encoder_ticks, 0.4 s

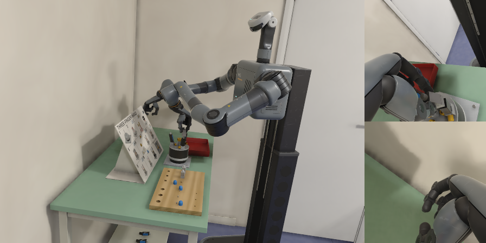R joints -6 68 -9 108 39 -56 47, 527 -479 169, -1 0 -100, 94 -33 -1, 7, tips 17 30 107, 25 63 109, 6 44 75, -13 40 67. L joints 54 19 -56 100 91 -91 -66, 384 -108 202, 2 0 -100, 85 52 1, 4, tips 17 -32 123, 25 -60 125, 6 -45 63, -14 -43 56. Torso joints 759. Base. Camera 692 1313 679, -20 -94 -29, -98 18 8
1976,2825,1950,3282,2486,1408,2588,7,17,30,107,25,63,109,6,44,75,-13,40,67,2663,2262,1410,3183,3088,1013,1296,4,17,-32,123,25,-60,125,6,-45,63,-14,-43,56,759,0,0,2048

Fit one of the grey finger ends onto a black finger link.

1975,2825,1950,3283,2486,1408,2588,7,17,30,107,25,63,109,6,44,75,-13,40,67,2661,2255,1409,3169,3097,1008,1271,0,20,-45,121,24,-48,121,6,-45,63,-13,-42,56,759,0,0,2048
